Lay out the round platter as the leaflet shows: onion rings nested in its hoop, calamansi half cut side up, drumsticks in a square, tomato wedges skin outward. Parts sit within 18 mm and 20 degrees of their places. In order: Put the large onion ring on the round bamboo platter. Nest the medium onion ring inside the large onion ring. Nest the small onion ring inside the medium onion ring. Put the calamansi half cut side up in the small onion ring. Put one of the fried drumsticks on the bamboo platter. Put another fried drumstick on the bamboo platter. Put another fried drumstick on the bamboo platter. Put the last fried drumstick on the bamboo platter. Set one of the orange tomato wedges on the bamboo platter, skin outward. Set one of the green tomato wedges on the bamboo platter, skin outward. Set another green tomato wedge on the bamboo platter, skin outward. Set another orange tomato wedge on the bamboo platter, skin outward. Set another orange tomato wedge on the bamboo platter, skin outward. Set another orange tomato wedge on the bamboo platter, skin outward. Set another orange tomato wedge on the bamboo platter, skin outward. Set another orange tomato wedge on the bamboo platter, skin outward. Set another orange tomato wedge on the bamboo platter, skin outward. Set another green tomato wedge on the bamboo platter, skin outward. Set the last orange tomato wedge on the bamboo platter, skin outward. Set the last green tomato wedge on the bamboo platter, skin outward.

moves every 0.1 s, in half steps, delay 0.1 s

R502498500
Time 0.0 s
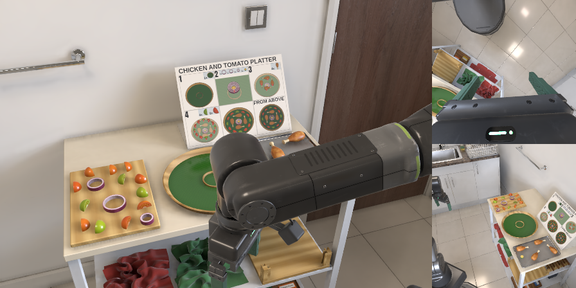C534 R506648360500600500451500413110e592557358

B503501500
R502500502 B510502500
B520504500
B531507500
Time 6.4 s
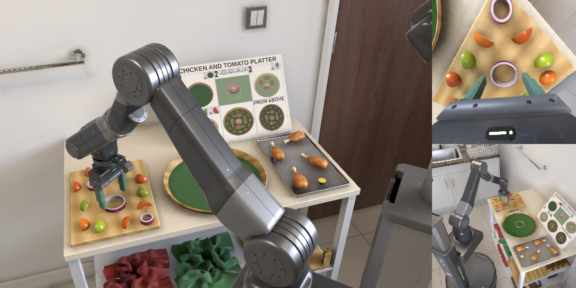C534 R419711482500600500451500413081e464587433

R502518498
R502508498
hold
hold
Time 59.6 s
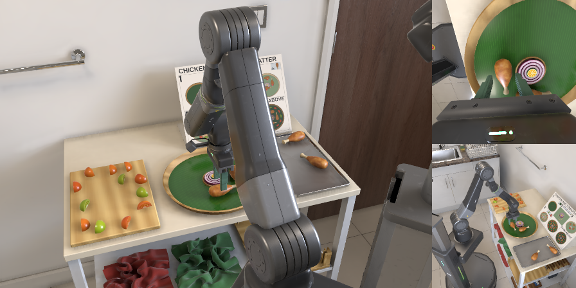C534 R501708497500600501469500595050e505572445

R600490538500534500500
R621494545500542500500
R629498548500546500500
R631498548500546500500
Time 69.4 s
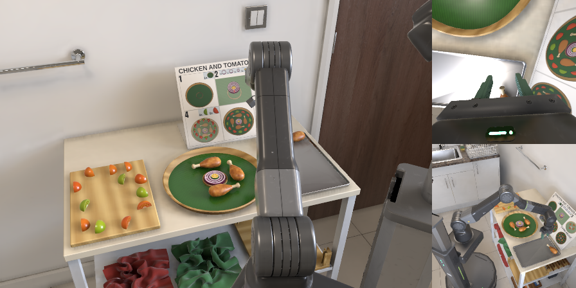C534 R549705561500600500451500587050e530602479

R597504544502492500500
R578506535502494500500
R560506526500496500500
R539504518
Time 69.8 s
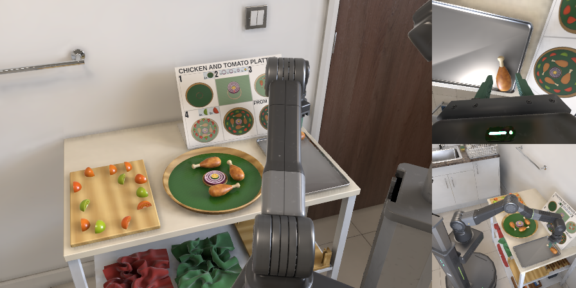C534 R568706570500600500446500584050e541615486

R527504510502498500500
R512502505
R506500502
R502500498500500498500
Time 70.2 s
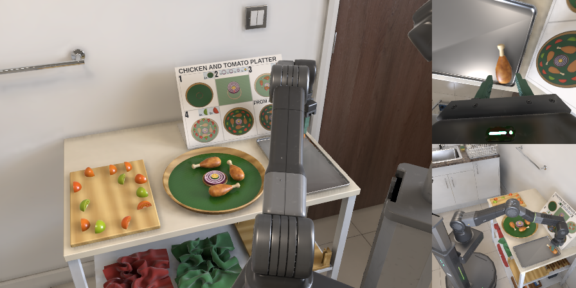C534 R573707573499600500445499584050e544621488

hold
R498498498
hold
hold
hold
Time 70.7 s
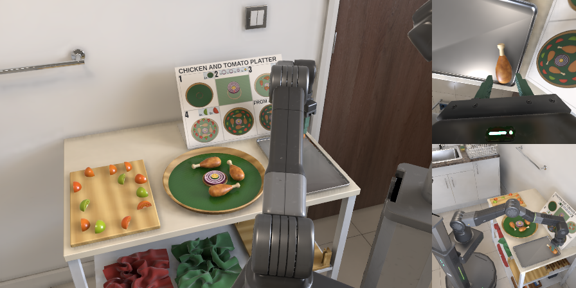C534 R573708573500600500445500584050e544621488

R500516498
R500532498
R500538498
R500530498
R500520498
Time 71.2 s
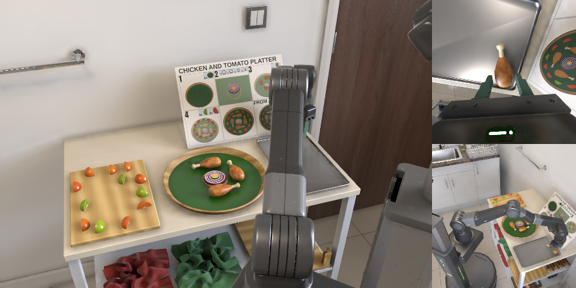C534 R573713573500600500445500584050e544624490

R500510498
R500502498
hold
R500498498500500500487
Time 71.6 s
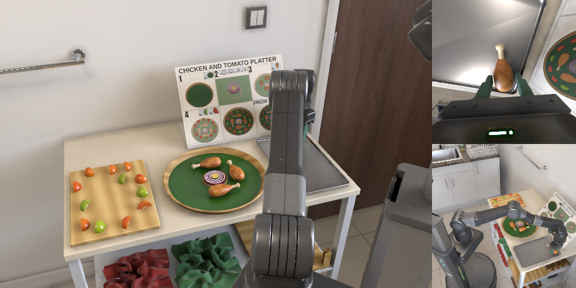C534 R573716573500600500445500584050e544625490

hold
hold
hold
hold
hold
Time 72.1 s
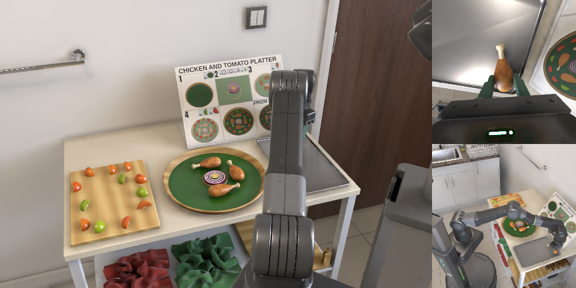C534 R573716573500600500445500584040e544626490

R500498498500500500496
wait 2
R500474498
R498450496
R491442491502496500500
R479452483500492500500
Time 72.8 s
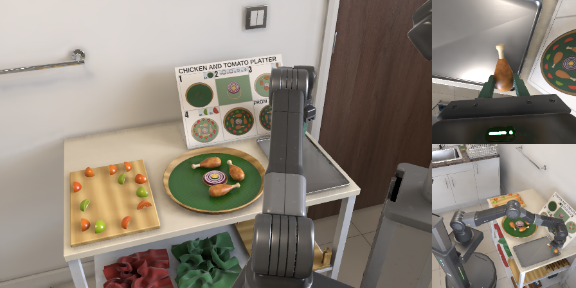C534 R573711573500600500445500584040e544623489

R458462472500484500500
R438470462500476500500
R415480447500466500500
R398490436498460500500
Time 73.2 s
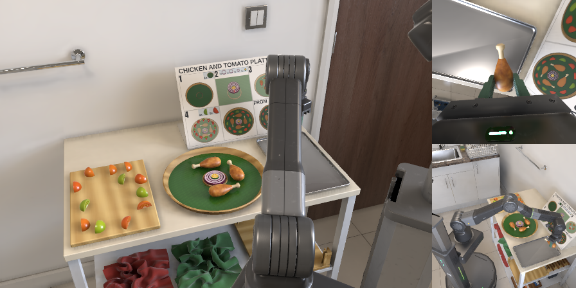C534 R565703567500600501436500577040e540611484

R390496431498456500500
R390498431500456500500
R392498430500456502500
R391498428498458502500
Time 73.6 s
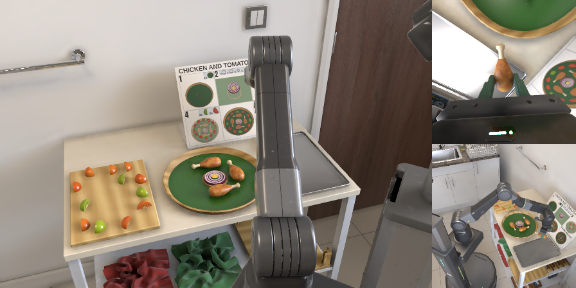C534 R543702553500600501415500553040e528595475

R390498431498458500500
R390498431500456500500
R392498430500456500500
R392498430500458500500
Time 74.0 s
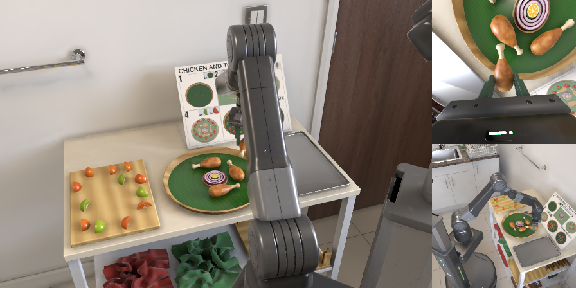C534 R519703538500600500403500523040e516586465

R390498431500458502500
R392498430500458502500
R402504436498460500500
R414510443498464500500
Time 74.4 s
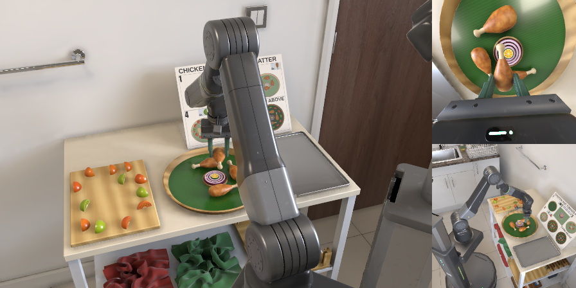C534 R496703524500600501400500492040e504580456

R431518456500472502500
R446522465500478502500
R462520474500486500500
R477514483500492500500
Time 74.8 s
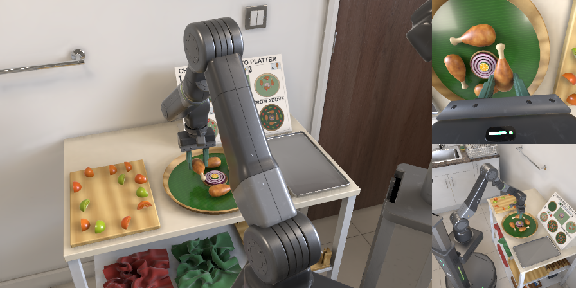C534 R481706514500600500405500470040e496580452

R489508491500496500500
R496504494
R498500496500498500500
hold
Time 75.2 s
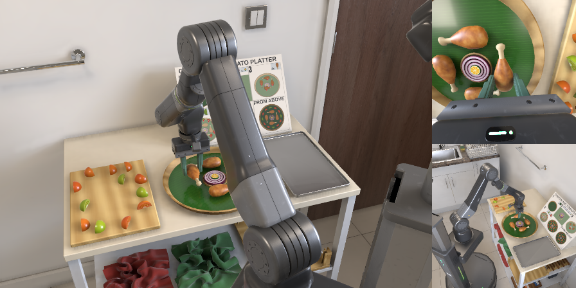C534 R477709512500600500406500466040e493581452

hold
R502510498
R502522498
R502528498
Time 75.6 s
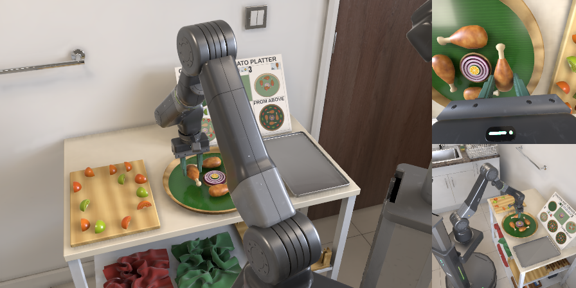C534 R477710511500600500406500465040e493582452

R500526498502500502510
R500518498
R502508496500500500500
hold
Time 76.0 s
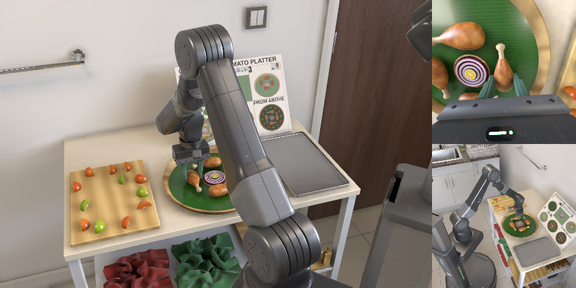C534 R477716512499600500406500466040e491585455

R500498498
hold
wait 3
R502476498
R500456498
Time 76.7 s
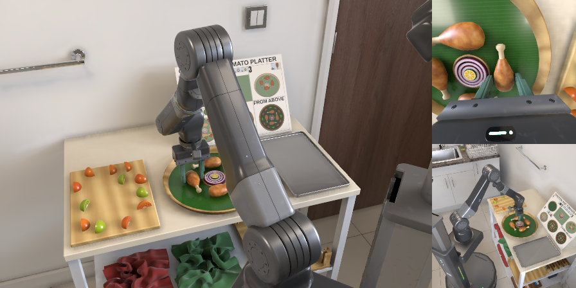C534 R477716512500600500406500466050e491585455

R490454497
R474466496500502500483
R447474493
R423480493
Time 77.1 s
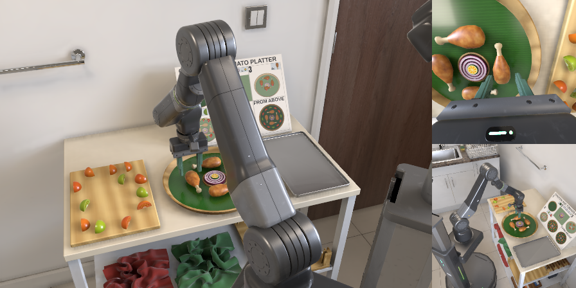C534 R475708511500600500406500466050e492581451

R395488488500502500500
R373494488500504500500
R363498486
R363498488500502502500
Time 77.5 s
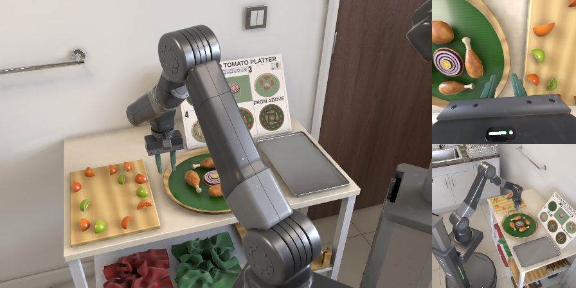C534 R453705509500600500405500468033e482584448

R365498488500504502500
R365498486
R363500486500504502500
R365500488
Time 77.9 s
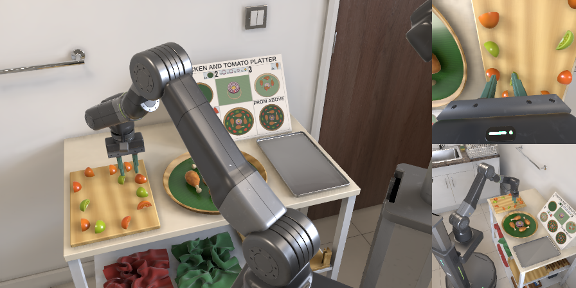C534 R424705507500600500405500470033e468593445

R377500489500502500500
R391502491502502500500
R411504491502502502500
R433506492500502502500
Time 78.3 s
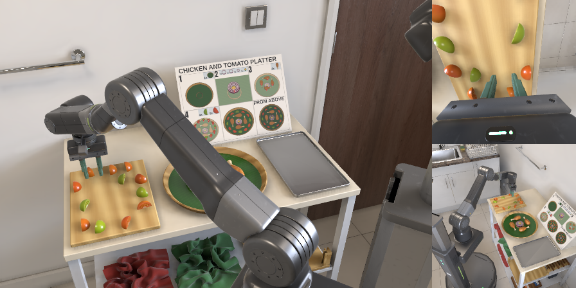C534 R397706504501600500404501472033e454606443

R456504495
R472504498
R486502499
R494500498
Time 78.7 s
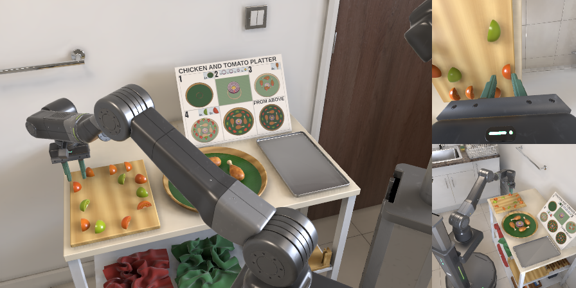C534 R386707503500600500404500473033e448614443

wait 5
R502498500
hold
hold
hold
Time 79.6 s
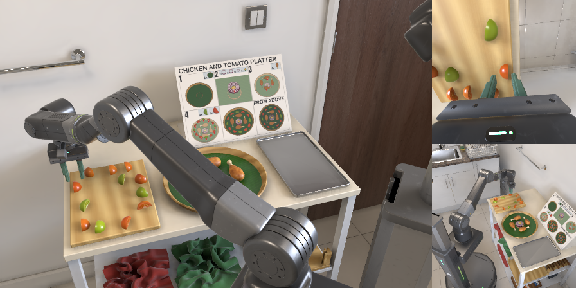C534 R385707503500600500404500473033e448615443

R502516500500504500500
R502534502500508500500
R502540500
R502530498500502500485
R502518498
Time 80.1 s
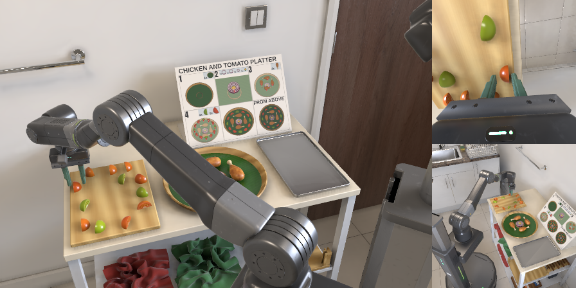C534 R385713503500600500403500476033e447618444

hold
R502500500
hold
hold
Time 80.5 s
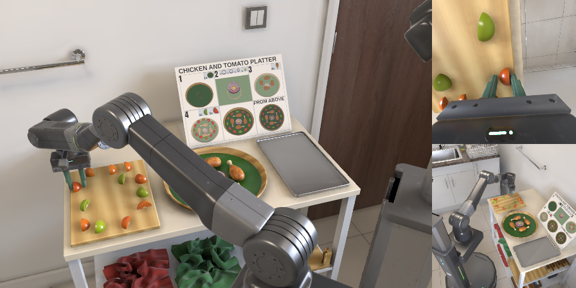C534 R385716503500600500403500476021e446619444

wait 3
R502476498
R502456498
R512452497502502502500
R528464496500504500500
